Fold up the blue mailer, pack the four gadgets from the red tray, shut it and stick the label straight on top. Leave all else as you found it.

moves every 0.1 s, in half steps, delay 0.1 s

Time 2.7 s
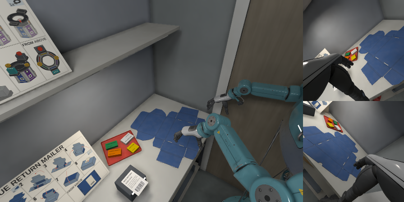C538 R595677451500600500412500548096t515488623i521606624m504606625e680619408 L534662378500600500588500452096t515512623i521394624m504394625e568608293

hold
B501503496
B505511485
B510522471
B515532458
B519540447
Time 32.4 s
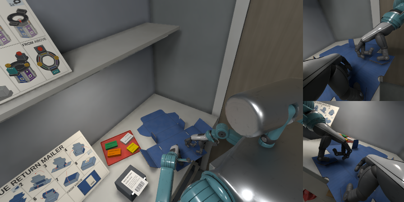C538 R548715405468590471421491561027t516518607i516576608m506544574e645693373 L529715394541590513513509401027t516482606i516424607m506457574e496690294

R498496498505494497500 L502496500499504506500
R502470500511488494500 L500472498500512512500
R507438507515480492500 L492438497501520518500
R513422510520476491500 L485422494501526522500t500499500
R514428514520472491500 L479428495501528522500
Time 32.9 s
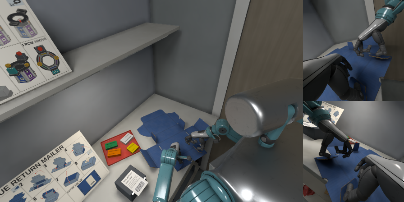C538 R550705406477595477414491550027t515517607i516576608m506544574e644692382 L528705393531595508499509400028t516483607i516424607m506457574e490687300

R516442517518472491500t501500500 L477442494501528520500
R516458513517470493500 L481458493503530519500
R517470509517468495500 L485470492504532517500
R516482504517468496500 L487482490504532515500
R516488504515468496500 L490488488504532513500
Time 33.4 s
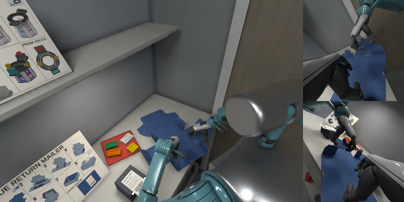C538 R555695409488599489403490522027t516517607i516576608m506544574e645685395 L522695391517599504470509405027t516482607i516424607m506457574e479680306

R516492502512466498500 L492492487506534513500
R516494500512466498500 L492492487506534513500
R514494500514466498500 L492494487504534513500
R514492500515466496500 L492492489504532515500
R516492502515466496500 L490494486504532515500
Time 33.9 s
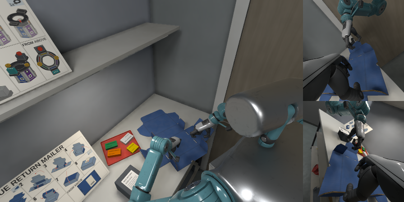C538 R559693410492600499401492490027t516517607i516576608m506544574e648680402 L519693387505600506442508419027t516482607i516424607m506457574e473674307

R516494502514466498500 L492494487504534513500
R516494500514468498500 L492494487504534513500
R516492500512468498500 L492492487504534513500
R514494500513468496500e500488514 L492494489504532513500
R512496500510472498500e498490510 L492496489504528511500
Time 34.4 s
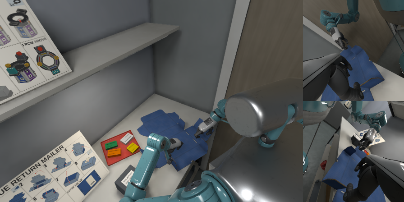C538 R563691411493599510408498460027t516517607i516576608m506544574e649675407 L517691384495599510419502441027t516482607i516424607m506457574e469669308

R508496499506484499500e499494506 L495496493503516507500
R504498501
hold
R500500502500500500500
hold
R500500500
Lt501502503i500497506m500500504
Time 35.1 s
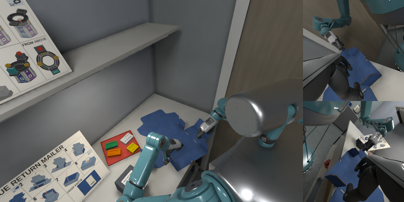C538 R564690411493599512412499453027t516517607i516576608m506544574e649674408 L516690383493599512415501447027t516482607i516424607m506457574e468668308

Lt502509512i500488514m499497520
Lt500520517i501477517m498476542
Lt498526513i503475510m498445545
Lt498521505i505484503m499446531
Lm500462511
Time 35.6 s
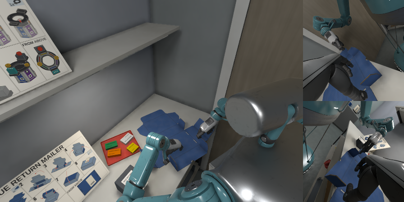C538 R564690411493599512412499453027t516517607i516576608m506544574e649674408 L516690383493599512415501447088t515507624i519396624m504414625e468668308

Lt500505499i503498500m500480501
Li501499500
hold
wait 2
Rt500499503i500504506m500500504
Rt502491512i500513514m499505522
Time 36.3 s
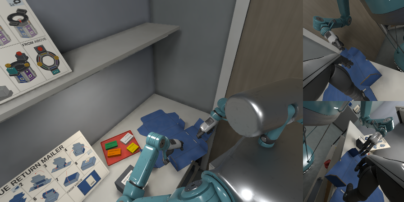C538 R564690411493599512412499453027t516517607i516576608m506544574e649674408 L516690383493599512415501447096t515512623i521394624m504394626e468668308

Rt502481516i502523516m498528543
Rt500474513i503525510m498551545
Rt499479506i505516503m499552529
Rt500488501i503504501m500538510
Rt498496500i502501500m500520501
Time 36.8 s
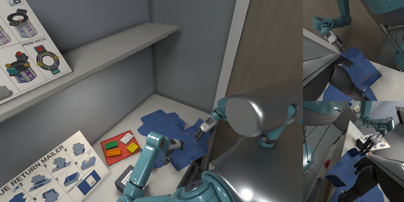C538 R564690411493599512412499453088t517492624i519605624m504586625e649674408 L516690383493599512415501447096t515512623i521394624m504394626e468668308

Rt498499500
R500502500t498503501i501495501m500497500 L500502500t500497501i500503501m500503500
R500516500500498500500t499508501i500489501m500489499 L500516500500502500500t500492501i500508501m500508499
R502530500t500513501i500488501 L500530500t500489501i500511501m500511499
R502540500500498498500t500512501i500489500m500489500 L502540500500502502500t500488501i500513501m500511500
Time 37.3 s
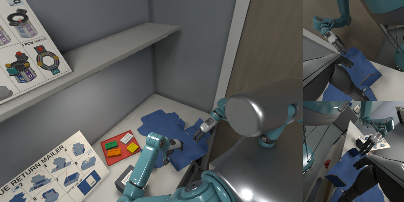C538 R564692411493599512412499453093t515491624i521599626m504600626e650675407 L516692383493599512415501447096t515510624i521397625m504397626e468668307

R502544500502496498500t500510500i500489500m500488501 L502544498500504502500t500488500i500511500m500513500
R500544500500496500500t500510500i500489500m500488501 L502544498t500488500i500511500m500513500
R500536500500496500500t500510500i500490500m500488500 L502536500500502500500t500489500i500510500m500512500
R500520500t500510500i500489500m500488500 L502520500500502500500t500488500i500511500m500512500
Rt500509500i500489500m500487500 Lt500489500i500511500m500512500
